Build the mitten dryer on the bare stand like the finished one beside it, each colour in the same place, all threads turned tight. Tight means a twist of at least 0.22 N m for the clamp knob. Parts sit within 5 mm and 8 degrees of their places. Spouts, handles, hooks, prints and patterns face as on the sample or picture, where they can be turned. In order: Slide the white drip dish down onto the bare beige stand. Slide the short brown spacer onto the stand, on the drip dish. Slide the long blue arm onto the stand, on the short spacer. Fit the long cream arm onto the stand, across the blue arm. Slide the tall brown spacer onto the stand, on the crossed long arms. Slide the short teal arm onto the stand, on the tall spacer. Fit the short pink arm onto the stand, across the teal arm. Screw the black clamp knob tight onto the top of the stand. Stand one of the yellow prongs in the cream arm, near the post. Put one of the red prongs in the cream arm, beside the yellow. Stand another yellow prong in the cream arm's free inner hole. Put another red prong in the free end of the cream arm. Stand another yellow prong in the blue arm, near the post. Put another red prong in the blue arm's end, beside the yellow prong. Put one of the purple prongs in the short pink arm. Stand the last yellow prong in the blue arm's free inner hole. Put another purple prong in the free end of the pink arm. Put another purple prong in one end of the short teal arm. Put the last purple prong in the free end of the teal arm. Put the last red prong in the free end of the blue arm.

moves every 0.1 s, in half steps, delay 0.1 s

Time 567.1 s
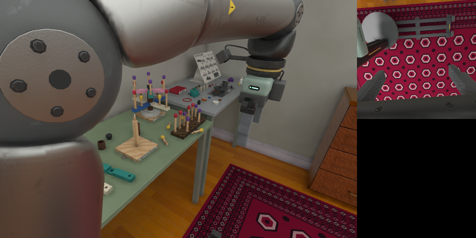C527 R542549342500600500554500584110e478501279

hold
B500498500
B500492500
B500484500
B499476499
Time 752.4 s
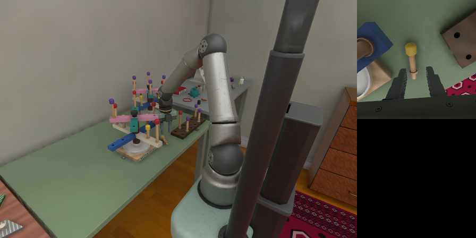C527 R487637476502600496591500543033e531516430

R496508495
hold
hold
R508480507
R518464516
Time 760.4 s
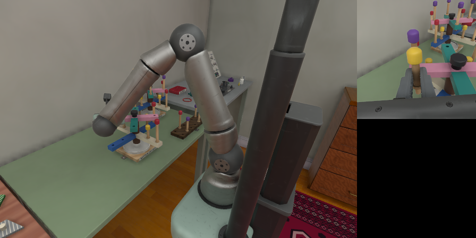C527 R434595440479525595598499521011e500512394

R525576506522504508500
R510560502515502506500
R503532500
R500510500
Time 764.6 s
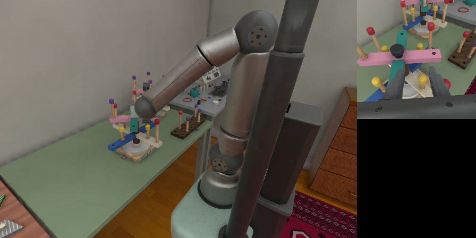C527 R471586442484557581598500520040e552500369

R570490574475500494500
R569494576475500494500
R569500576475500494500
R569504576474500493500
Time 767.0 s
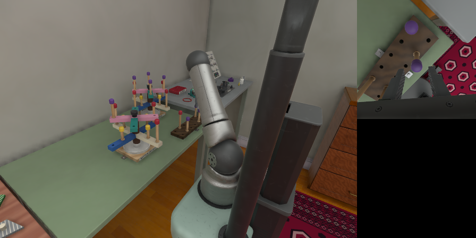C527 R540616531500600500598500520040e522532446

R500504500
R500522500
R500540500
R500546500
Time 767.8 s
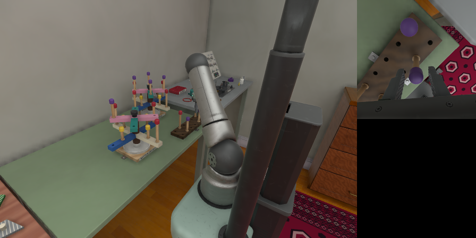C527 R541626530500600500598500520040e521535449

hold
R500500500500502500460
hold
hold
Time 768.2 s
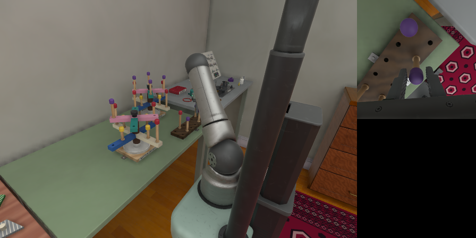C527 R541627530500600500598500519022e521535449

hold
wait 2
R500480500
R499458498
R491448489
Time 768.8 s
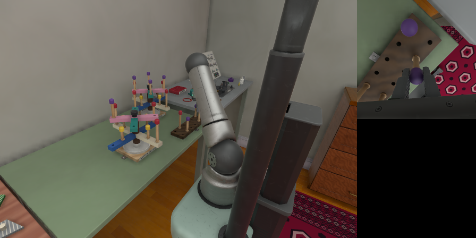C527 R540622530500600500598500519021e521533447

R481446477e488472469
R466444461
R450442445
R447444437
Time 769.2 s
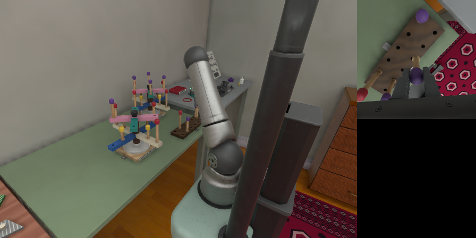C527 R533609522500600500598500519021e518524437

R446446436
R444448437497500500500
R441448437
R440448435
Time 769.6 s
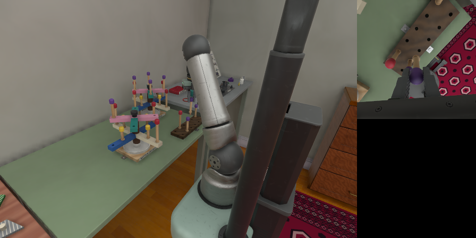C527 R520598508500600500598500519021e517514421

R440448435
R441450437
R441452437
R438454437
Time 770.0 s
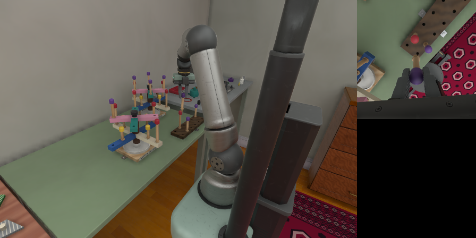C527 R507586493500600500598500519021e520507406

R436454436
R437458435
R437460435
R434464435
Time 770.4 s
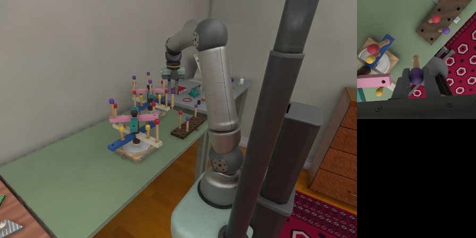C527 R493577479500600500598500519021e525503396

R430472433
R432484434
R438498439
R458514457
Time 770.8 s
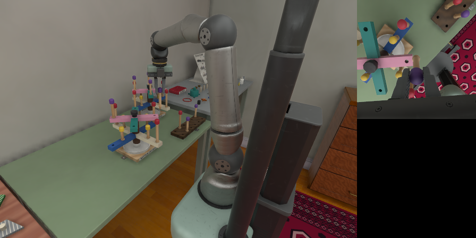C527 R478573464500600499598500519021e528502390

R476522476498500501500
R488516492
hold
hold
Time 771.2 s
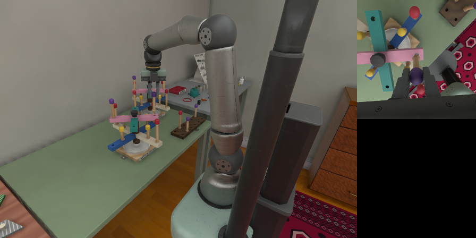C527 R475576461500600499598500519021e527502390

hold
R500500500
R500504500
R502508499
R502512499502500499500
R500514500
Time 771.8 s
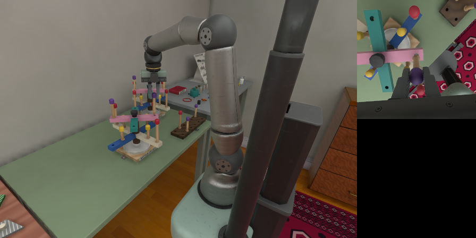C527 R475578461500600499598500519021e527502390

R499518498
R500520500
R500522500
R500524500
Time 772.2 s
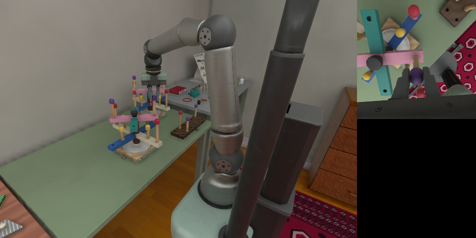C527 R475581461500600500598500519021e527502390

R500522500
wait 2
R500504500
R500500500
R500498500
hold
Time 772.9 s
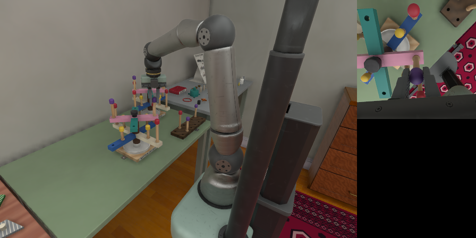C527 R475583461501600500598500519021e526502390

hold
R500498500499500498519
hold
R500498500500500500500
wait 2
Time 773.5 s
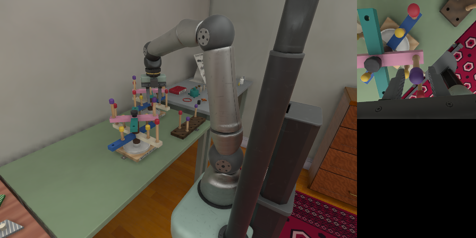C527 R475582461501600499598499519040e526502390

hold
R500472503
R501444507
R509446524
R516462546
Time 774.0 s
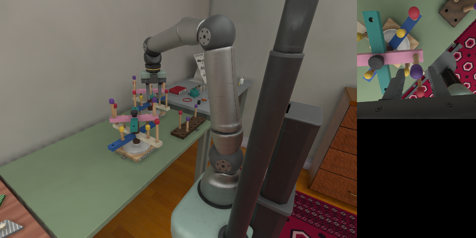C527 R475575462501600500598499519040e526502390

R528486570
R539508584e458516537
R546524589e456520544
R549530586
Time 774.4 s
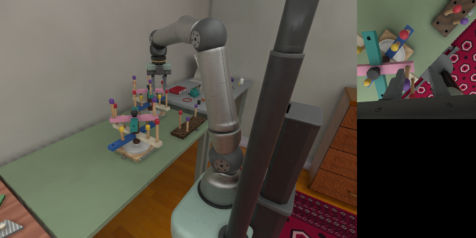C527 R482573478501600499598499519040e518506399

R552534584
R554536583
R553538581
R554538580
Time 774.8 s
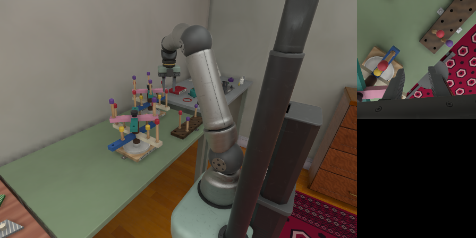C527 R494581497501600499598499519040e513512412

R556540578
R557542577
R559542576501500502500
R557542574
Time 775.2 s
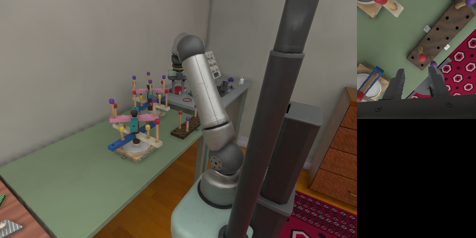C527 R507590515501600499598499519040e512520428

R559542573
R559544573
R562544571
R562546571
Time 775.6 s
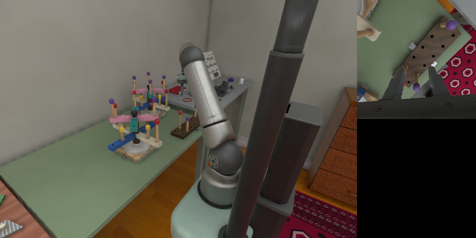C527 R520599531500600499598500519040e517532444

R560550568
R559554563
R546554548
R532550530
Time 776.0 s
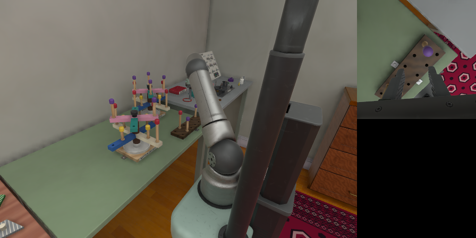C527 R533611546500600499598500519040e525546458

R515528516
R504508505
hold
hold
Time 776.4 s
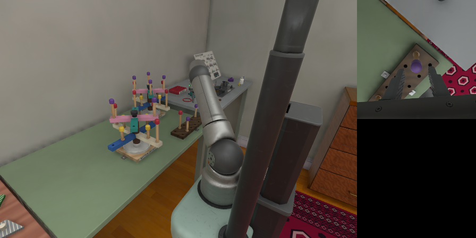C527 R536616549500600499598500519040e526548459

R500522500e490506500
R500542500e488512504
R498548501e491514505
R500542500
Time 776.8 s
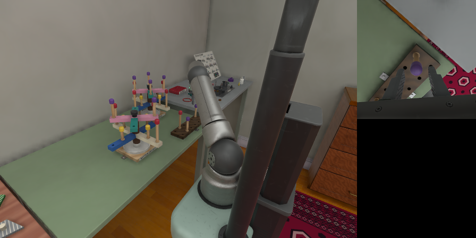C527 R536622549500600499598500519040e524551460

R500524500
hold
R500500500
hold
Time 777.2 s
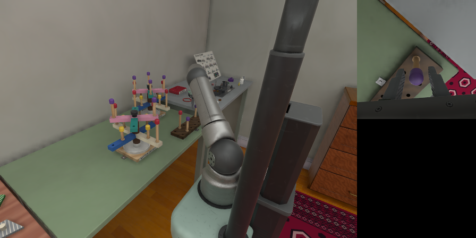C527 R536627549500600500598500519040e524552461

R500500500500500500460
hold
hold
hold
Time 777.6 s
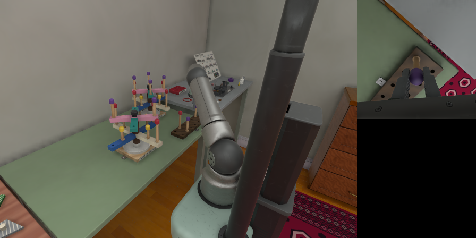C527 R536627549500600500598500519021e524552461

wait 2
R500480500
R499460498
R487454487
R470458475
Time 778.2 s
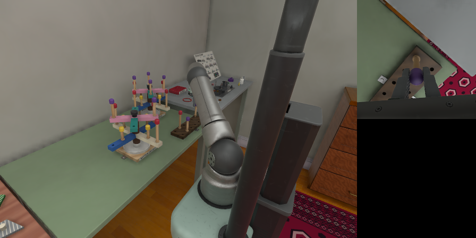C527 R536621548500600500598500519021e524548459

R450458461
R436456446
R429454441
R428454443
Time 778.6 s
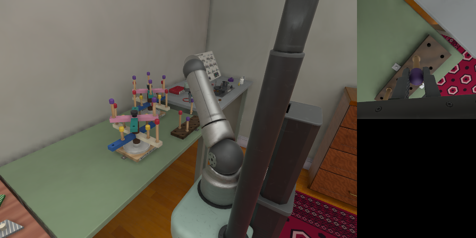C527 R524611538500600500598500519021e516536448

R428454443
R428454443
R426454444
R425456445e472470446
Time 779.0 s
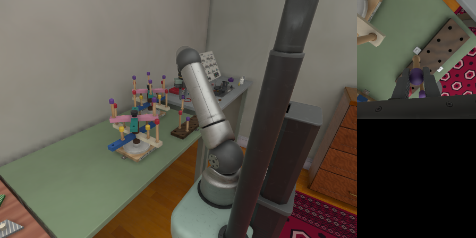C527 R508601525500600500598500519021e510526435

R426456444
R426454444
R428454445
R425456445
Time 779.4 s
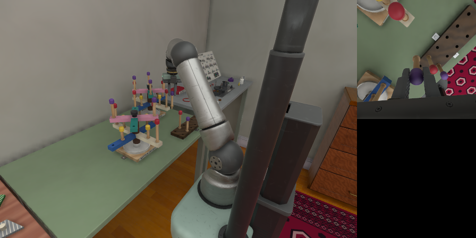C527 R491591513500600500598500519021e505520423

R423458446
R423458446
R425458445499498498500
R425460445
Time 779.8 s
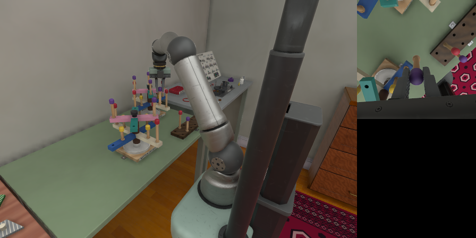C527 R474581501501600500598500519021e503517415

R422464445
R421468443
R422480445
R427492448
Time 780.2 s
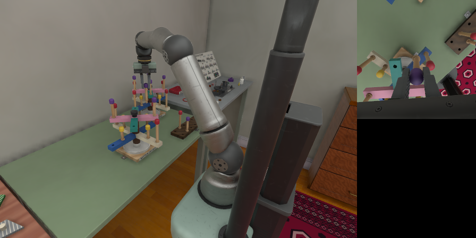C527 R456573488501600499598499520021e499517409

R450510461e481504479
R474522477
R491518492
hold
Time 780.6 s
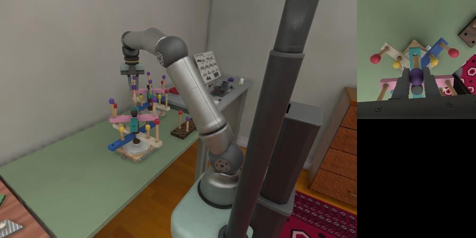C527 R447576480501600499598499520021e496517406

hold
hold
R498504501
R498510501501500502500
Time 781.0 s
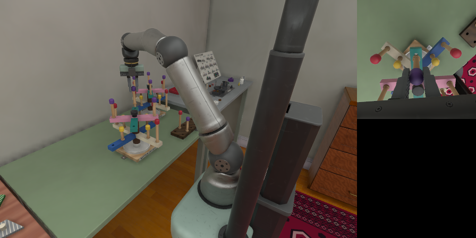C527 R447576481501600499598499520021e496517406

R500514500
R502516499
R500520500
R500520500
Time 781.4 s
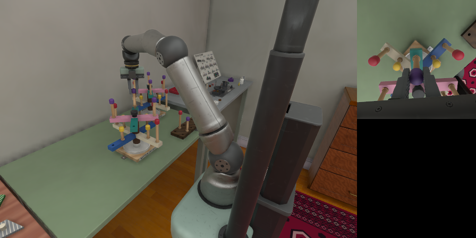C527 R447580481500600500598500520021e496517405

R500522500
R500524500
R498520501
hold
